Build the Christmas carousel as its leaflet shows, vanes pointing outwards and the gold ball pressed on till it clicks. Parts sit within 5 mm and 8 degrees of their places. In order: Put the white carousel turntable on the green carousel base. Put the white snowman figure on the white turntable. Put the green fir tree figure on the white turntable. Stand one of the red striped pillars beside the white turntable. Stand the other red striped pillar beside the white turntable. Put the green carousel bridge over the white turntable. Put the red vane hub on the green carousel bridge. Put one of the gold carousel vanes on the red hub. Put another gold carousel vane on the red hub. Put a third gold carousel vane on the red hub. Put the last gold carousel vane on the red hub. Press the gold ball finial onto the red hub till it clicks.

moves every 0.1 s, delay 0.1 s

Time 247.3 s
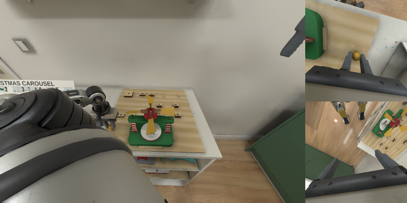C541 R560512278500600500430500572110e582471211 L446617328500600500400500502024e393544283 E546542

L501479500500499500500
L510470501500496500500e500499504
L520464503500492500500e503502516
L529459505501489500500e507503529
L534458505501486500500e512501540
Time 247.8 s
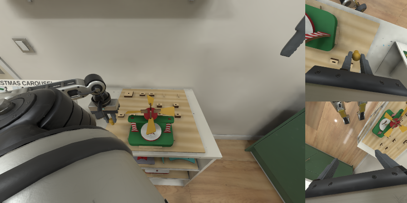C541 R560512278500600500430500572110e582471211 L451602329500600501400500494024e393544285 E546542

L537458504500484500500e516497548
L538459504500483500500e521492552
L540461502500483500500
L543462499500482499500
L544465495500482499500
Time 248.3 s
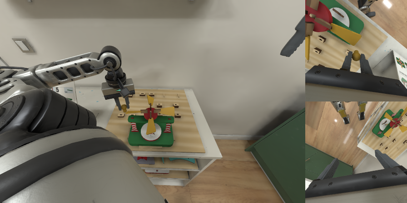C541 R560512278500600500430500572110e582471211 L472580331500600502406500465024e402541310 E546542

L545468492500482499500
L544474488499483499500
L541481485499484499500
L534491484499486499500
L526501485499489499500
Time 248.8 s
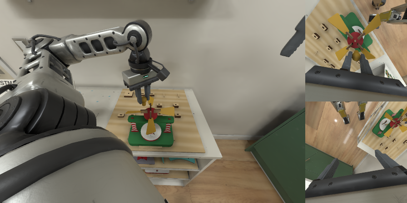C541 R560512278500600500430500572110e581471211 L495566325500600501422501438024e422526332 E546542

L514510490499493500500
L504514496499496500500
L500510499
hold
hold
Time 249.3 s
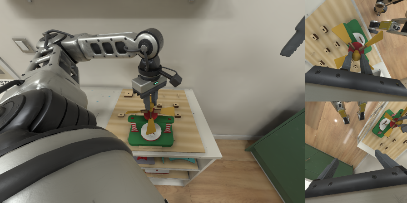C541 R560512278500600500430500572110e582471211 L500570322500600500428500431024e430524336 E546542

hold
L499501500
L499503500
L499504500
L499505500500500501500
L500505500
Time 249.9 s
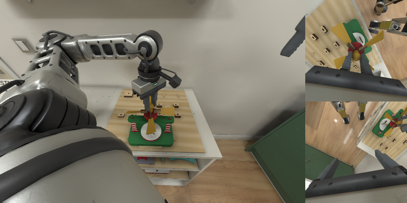C541 R560512278500600500430500572110e582471211 L499572322500600500428500431024e429524336 E546542

L500505500
L500504500
hold
L500501500
hold
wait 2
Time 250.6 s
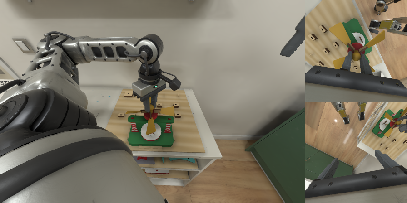C541 R560512278500600500430500572110e582471211 L499573322500600500428500431024e429525336 E546542

L500503500
L500505500
L499506500
L499508500
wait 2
L499504499
L499500499499500501516
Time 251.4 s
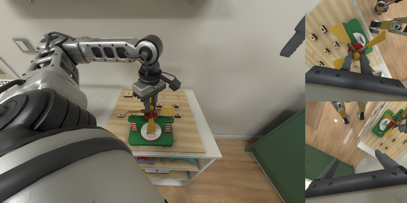C541 R560512278500600500430500572110e582471211 L500574322500600501428501431024e429525337 E546542

Le500497500
hold
L500499500
L500497501
L500485501
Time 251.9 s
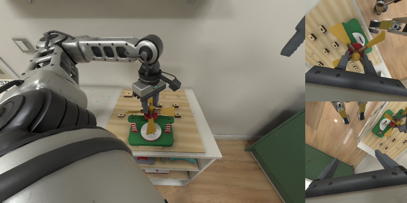C541 R560512278500600500430500572110e582471211 L499574322499600500428500431040e429524336 E546542

L502472499
L512471495
L524477491
L534483488e540475511
L540487486e545474509
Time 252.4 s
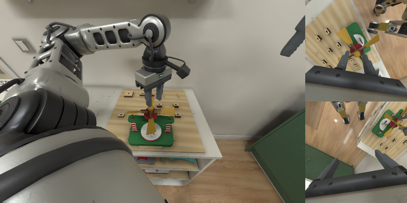C541 R560512278500600500430500572110e582471211 L504562320499600500428499431040e436519339 E546542

L541490485
L540493485
L535495487
L528497489
L516499494
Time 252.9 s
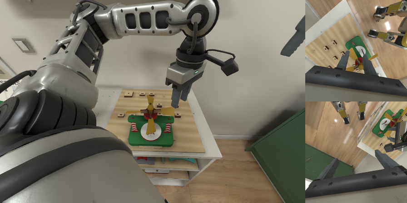C541 R560512278500600500430500572110e581471211 L525557313499600500428499431040e460508342 E546542

hold
hold
L500500500
hold
hold
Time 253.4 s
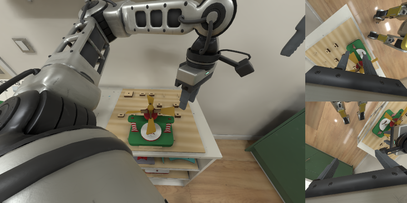C541 R560512278500600500430500572110e582471211 L529557311499600500428499431040e465507342 E546542

hold
hold
hold
hold
hold
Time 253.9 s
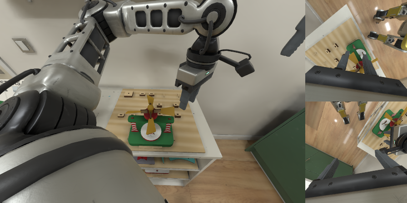C541 R560512278500600500430500572110e582471211 L529557311499600500428499431040e465507342 E546542

hold
hold
hold
hold
hold
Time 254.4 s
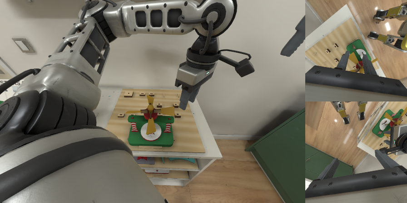C541 R560512278500600500430500572110e582471211 L529557311499600500428499431040e465507342 E546542

done
